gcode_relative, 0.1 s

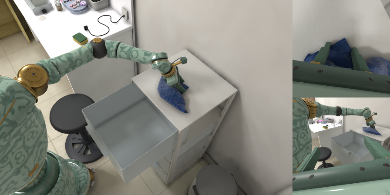R 449 -52 1057, -34 94 -8, 91 35 22, 110. L 595 630 899, 53 25 -81, 42 -91 0, 52. Camera 716 -85 1738, -24 55 -80, 91 41 0

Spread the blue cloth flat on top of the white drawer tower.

T2 G91 G1 X0.9 Y0.4 Z0.0 A0.0 B0.0 C0.0 S42.2
